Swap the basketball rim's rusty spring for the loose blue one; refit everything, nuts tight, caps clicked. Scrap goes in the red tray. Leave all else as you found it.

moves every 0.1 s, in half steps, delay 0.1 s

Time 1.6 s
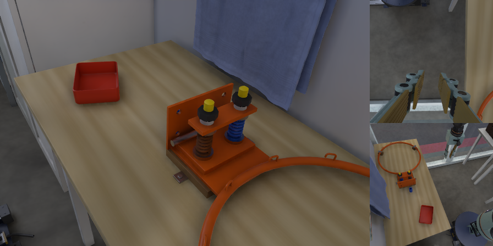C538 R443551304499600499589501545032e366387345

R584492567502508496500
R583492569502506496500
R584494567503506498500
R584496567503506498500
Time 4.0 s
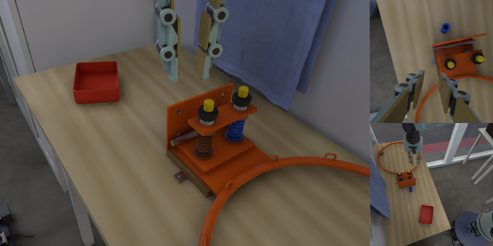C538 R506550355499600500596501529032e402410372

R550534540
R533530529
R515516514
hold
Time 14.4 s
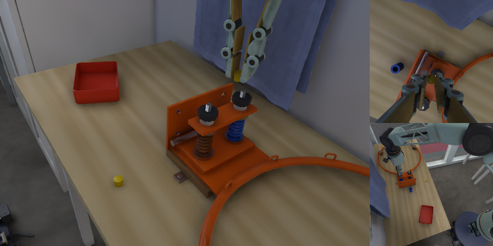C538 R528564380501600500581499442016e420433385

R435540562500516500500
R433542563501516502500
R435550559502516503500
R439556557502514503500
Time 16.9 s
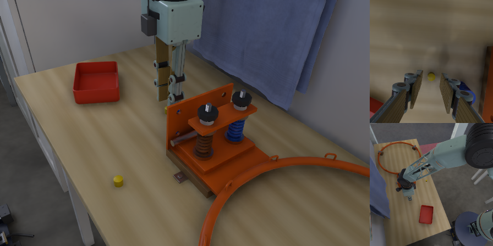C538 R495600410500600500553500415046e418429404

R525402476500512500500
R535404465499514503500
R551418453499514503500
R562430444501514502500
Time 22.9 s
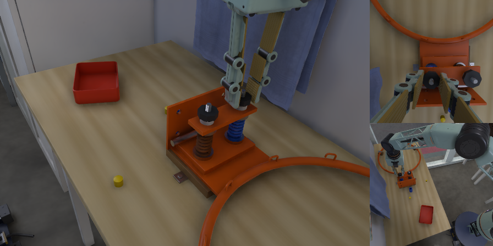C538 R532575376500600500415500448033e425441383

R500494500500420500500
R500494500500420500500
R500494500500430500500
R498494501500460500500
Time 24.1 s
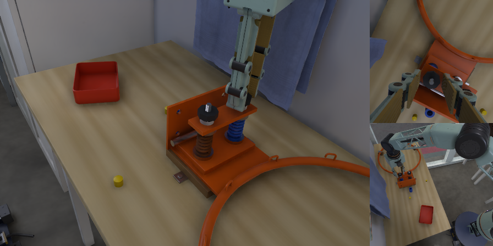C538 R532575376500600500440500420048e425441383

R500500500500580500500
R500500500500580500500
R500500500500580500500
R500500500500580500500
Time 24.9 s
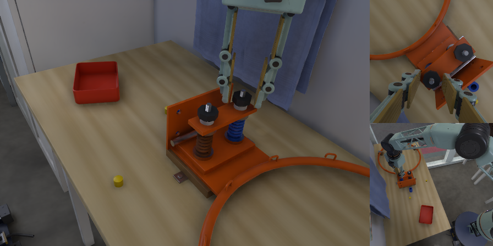C538 R532575376500600500404500528048e425441383

R500500500500582500500
R500500500500580500500
R500500500500580500500
R500500500500580500500
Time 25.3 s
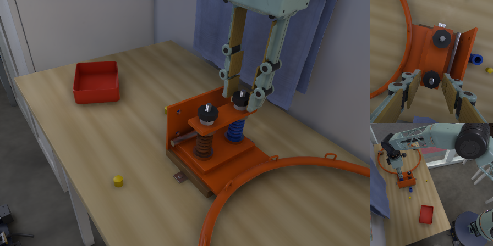C538 R532575376500600500438500578048e425441383

R500500500500580500500
R500500500500580500500
R500500500500580500500
R500500500500580500500
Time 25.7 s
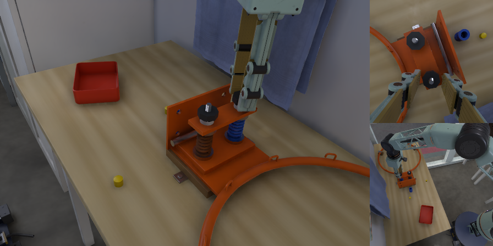C538 R532575376500600500494500600048e425441383

R500500500500580500500
R500500500500580500500
R500500500500580500500
R500500500500580500500
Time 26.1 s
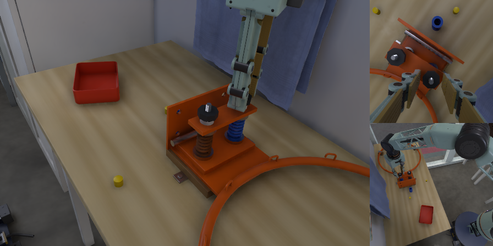C538 R532575376500600500552500585048e425442383

R500500500500582500500
R500500500500580500500
R500500500500580500500
R500500500500580500500
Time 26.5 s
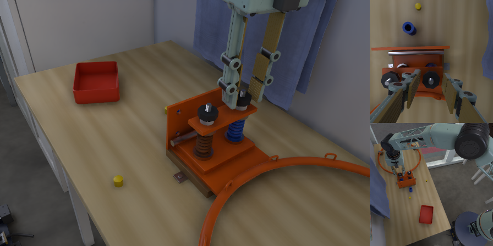C538 R532575376500600500592500540048e425442383

R500502500500580500500
R499502498500580500500
R499500498500580500500
R500500500499580498500
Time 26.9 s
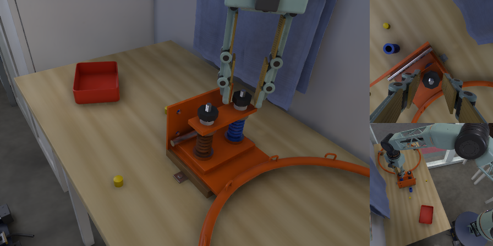C538 R532575376500600500598500480048e425442383

R501500502499580498500
R501498502500580500500
R500498500500580500500
R500500500500576500500
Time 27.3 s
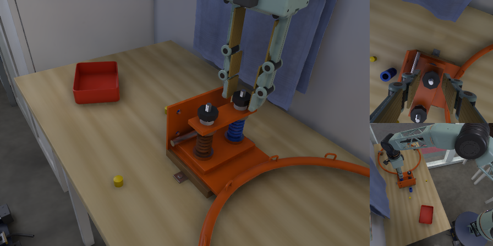C538 R532575376500600500569500427048e425442383

R500500500500548500500
hold
hold
hold
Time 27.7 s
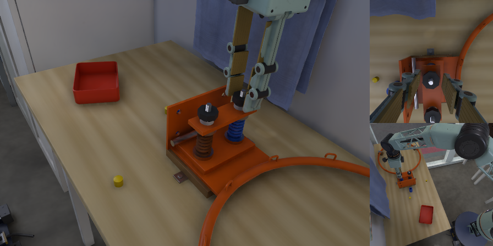C538 R532575376500600500545500411048e425442383

R500500500500500500482
hold
hold
hold
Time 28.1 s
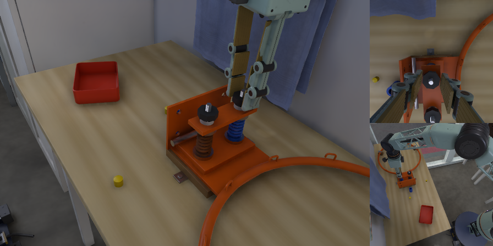C538 R532575376500600500545500411035e425442383

R500500500500500500492
hold
R500500500500480500500
R500500500500448500504
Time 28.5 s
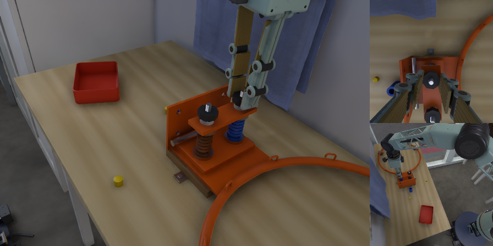C538 R532575376500600500547500412034e425442383

R500500500500428500500
R500500500500422500500
R500500500500418500500
R500500500500418500500
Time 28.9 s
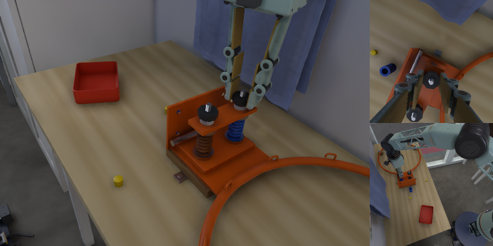C538 R532575376500600500585500448034e425442383

R500500500500420500500
R500498500500420500500
R502498499500420500500
R502498499500420500500
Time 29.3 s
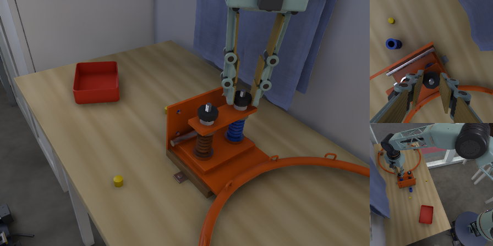C538 R532575376500600500600500507034e425441384

R502498499500420500500
R502498499500420500500
R502498499500420500500
R502498499500420500500
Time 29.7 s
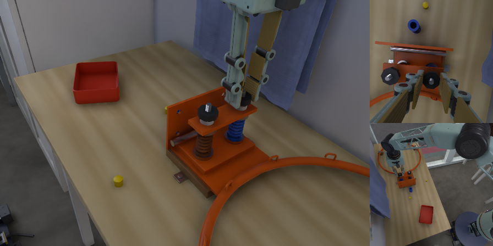C538 R532575376500600500578500563034e425441383

R502498499500420500500
R502498499500418500500
R502498499500418500500
R502498499500420500500
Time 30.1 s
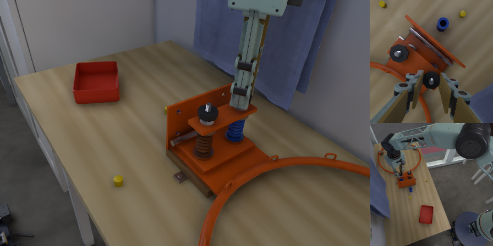C538 R532575376500600500527500596034e425441383

R502498499500420500500
R503496501500420500500
R503496501500420500500
R503496501500420500500
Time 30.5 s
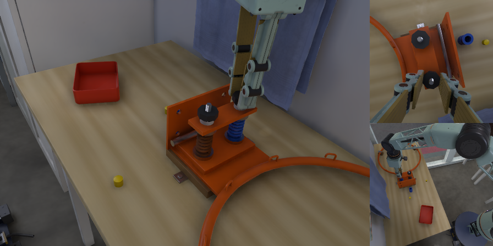C538 R532575376500600500468500595034e425441383

R502496499500420500500
R503496501500420500500
R501496502500420500500
R501496502500420500500
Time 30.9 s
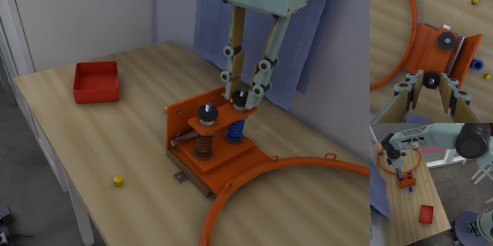C538 R532575376500600500419500559034e425441383

R501496502500418500500
R501496502500420500500
R501496502500420500500
R501496502500420500500
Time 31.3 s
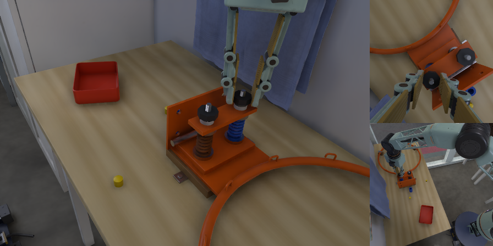C538 R532575376500600500400500502034e425441383

R501496502500420500500
R501496502500418500500
R500494500500418500500
R500494500500420500500
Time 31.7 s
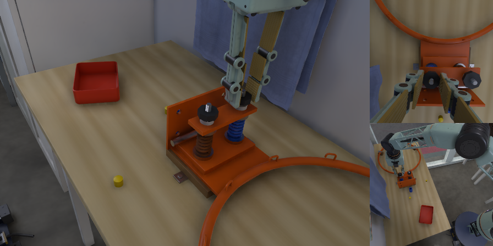C538 R532575376500600500417500444034e425441383

R500494500500420500500
R501494502500420500500
R501494502500438500500
R500494500500470500500
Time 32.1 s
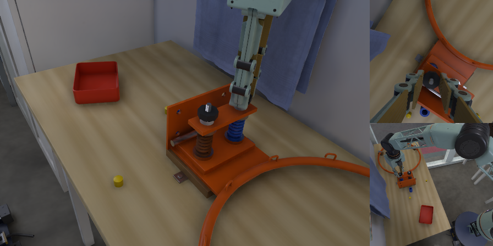C538 R532575376500600500462500407034e425441383

hold
hold
R500498500500500500513
R500500500500506500500
R500500500500534500500
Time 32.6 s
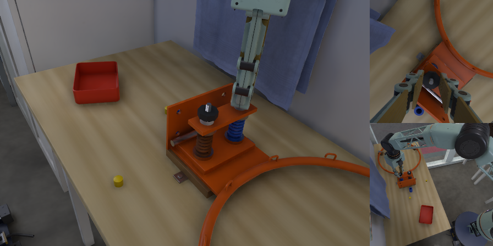C538 R532575376500600500469500405034e425441383

R500500500500564500500
R498502501500578500500
R498502501500582500500
R500500500500582500500
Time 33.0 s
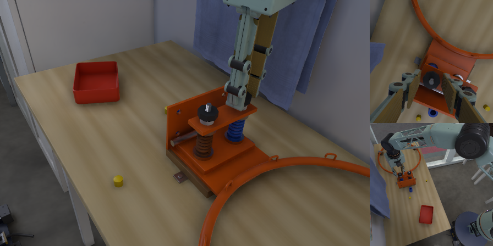C538 R532575376500600500435500424047e425441383

R500500500500580500500
R500500500500580500500
R500500500500580500500
R500500500500580500500
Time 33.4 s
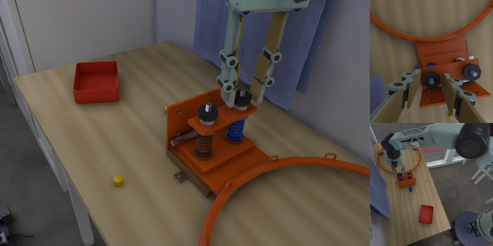C538 R532575376500600500403500476047e425441383

R500500500500580500500
R500500500500580500500
R500500500500582500500
R500500500500580500500
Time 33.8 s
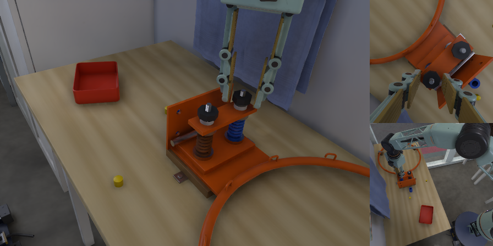C538 R532575376500600500407500536047e425441383

R500500500500580500500
R500500500500580500500
R500500500500580500500
R500500500500580500500
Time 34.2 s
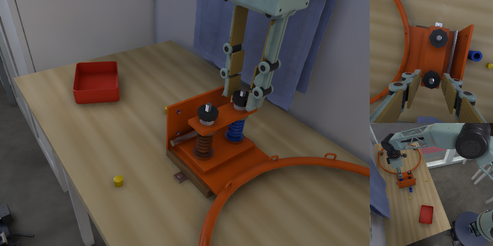C538 R532575376501600500444500583047e425441383

R500500500500580500500
R500500500501580502500
R500500500501580502500
R500500500500580500500
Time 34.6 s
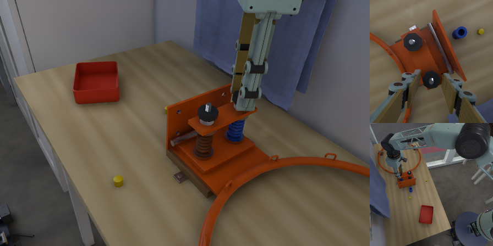C538 R532575376500600500502500600047e425441383

R500500500500580500500
R500500500500580500500
R500500500500580500500
R500500500500580500500
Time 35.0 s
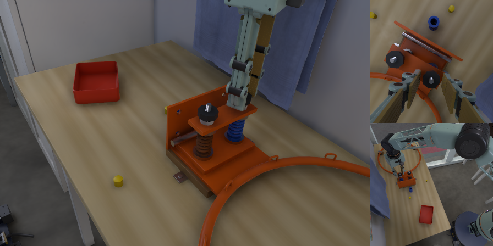C538 R532575376500600500559500581047e425441383

R500500500500580500500
R500502500500582500500
R500500500500582500500
R500500500500580500500
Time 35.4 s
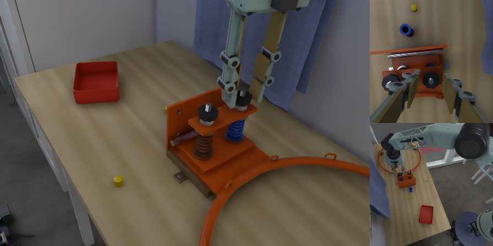C538 R532575376500600500595500532047e425442383

R500500500500580500500
R500500500500580500500
R500500500500580500500
R500500500500580500500
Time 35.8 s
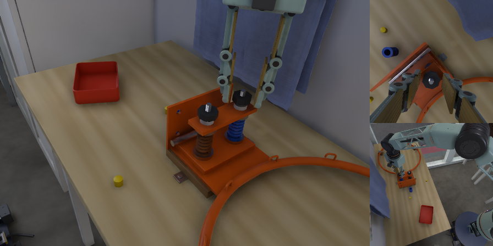C538 R532575376500600500596500472047e425442383

R500500500500580500500
R500500500500580500500
R500500500500574500500
R500500500500546500500
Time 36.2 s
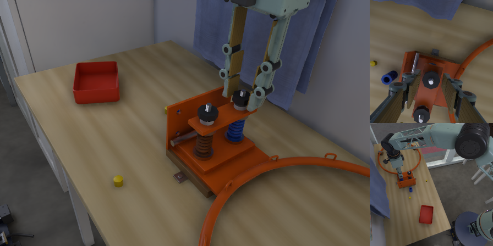C538 R532575376500600500563500422047e425442383

R500500500500516500500
hold
hold
R500500500500498500482
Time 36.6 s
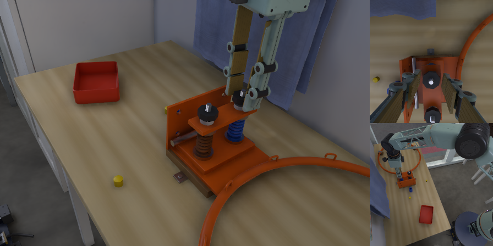C538 R532575376500600500545500411047e425442383

hold
hold
hold
hold
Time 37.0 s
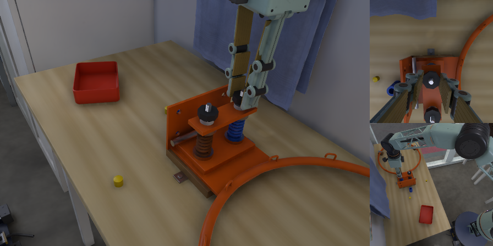C538 R532575376500600500546500411034e425441383

hold
R500500500500496500493
R500500500500468500500
R500498500500436500500
R500498500500420500500
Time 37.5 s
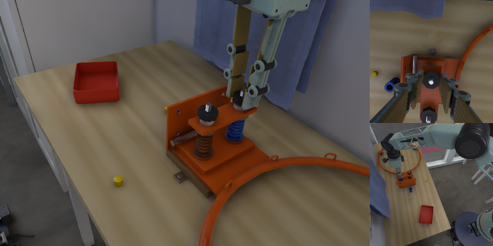C538 R532575376500600500560500420034e425441383

R500498500500420500504
R500498500500420500500
R500498500500418500500
R500498500500418500500
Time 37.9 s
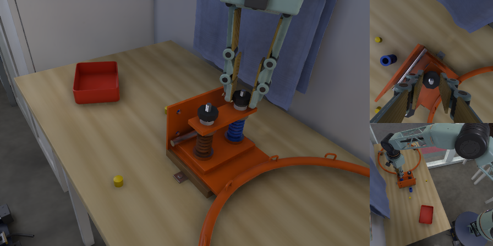C538 R532575376500600500595500469034e425442383

R500498500500420500500
R500498500500420500500
R500498500500420500500
R500498500500420500500
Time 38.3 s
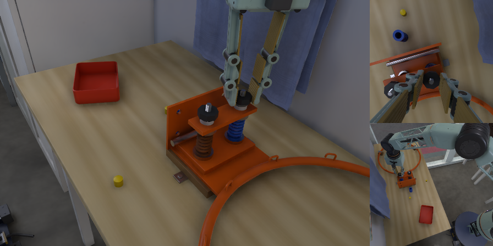C538 R532575376500600500596500529034e425441383

R500498500500420500500
R500496500500420500500
R500496500500420500500
R500496500500418500500
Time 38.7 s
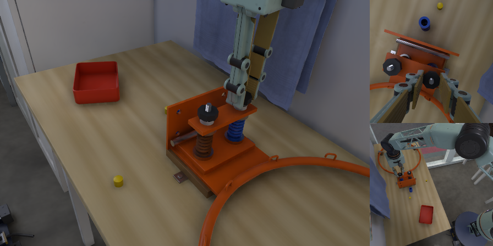C538 R532575376500600500562500579034e425441383

R502496499500418500500
R502496499500420500500
R502496499500420500500
R500496500500420500500
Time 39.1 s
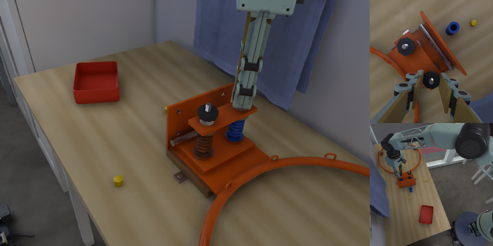C538 R532575376500600500505500600034e425441383

R500496500500420500500
R500496500500420500500
R500496500500420500500
R500496500500420500500
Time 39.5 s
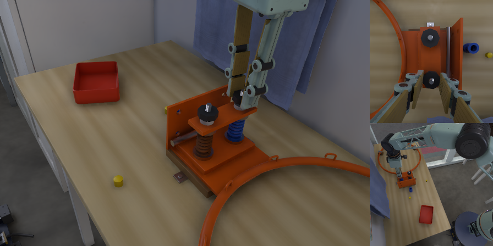C538 R532575376500600500447500585034e425441383

R500496500500420500500
R500494500500418500500
R500494500500418500500
R500494500500420500500
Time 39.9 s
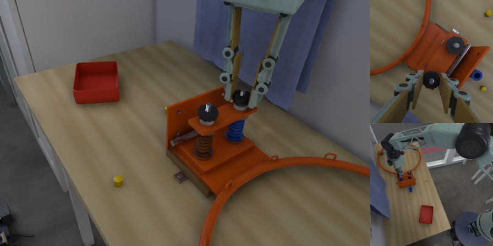C538 R532575376500600500408500539034e425441383

R500494500500420500500
R500494500500420500500
R500494500500420500500
R500494500500420500500
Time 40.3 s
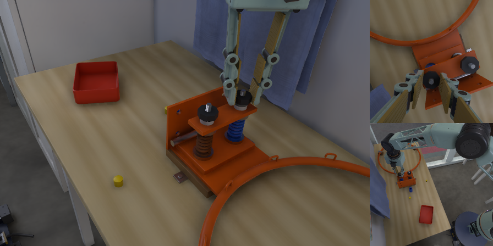C538 R532575376500600500402500479034e425441383

R500494500500420500500
R500494500500420500500
R500494500500418500500
R500494500500418500500
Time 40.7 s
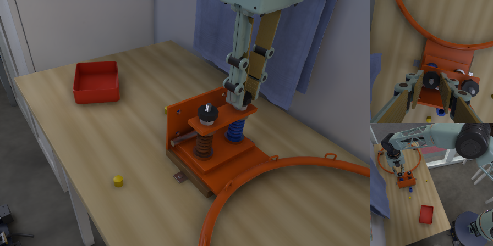C538 R532574376500600500432500427034e425441383

R500494500500426500500
R500494500500454500500
hold
hold
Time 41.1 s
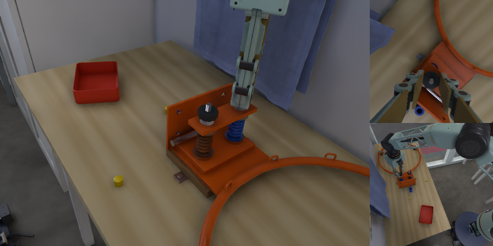C538 R532574376500600500469500405034e425441383

hold
R500496500500500500513
R500498500500506500500
R500500500500534500500
R498504501500564500500
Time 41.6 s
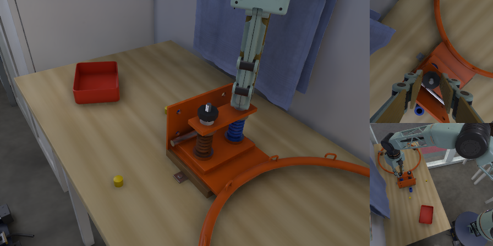C538 R532574376500600500468500405046e425441383

R498504501500578500500
R500500500500580500500
R500500500500582500500
R500500500500582500500
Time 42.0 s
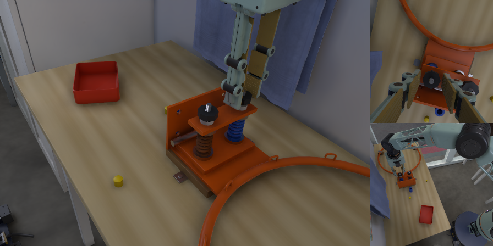C538 R532574376500600500424500435047e425441383

R500500500500580500500
R500500500500580500500
R500500500500580500500
R500500500500580500500
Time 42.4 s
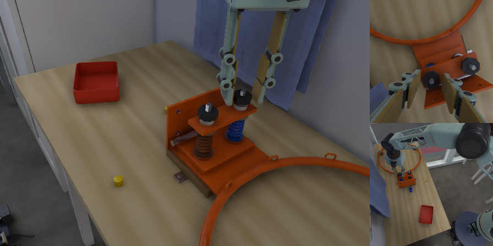C538 R532574376500600500400500491047e425441383

R500500500501580502500
R500500500501580502500
R500500500500580500500
R500500500500580500500
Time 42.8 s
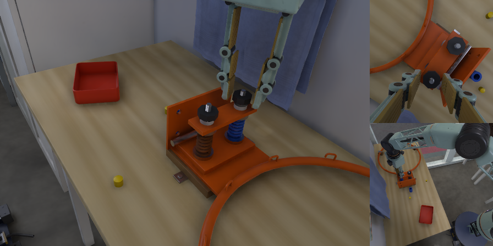C538 R532574376500600500413500550047e425441383

R500500500500580500500
R500500500500580500500
R500500500500580500500
R500500500500580500500
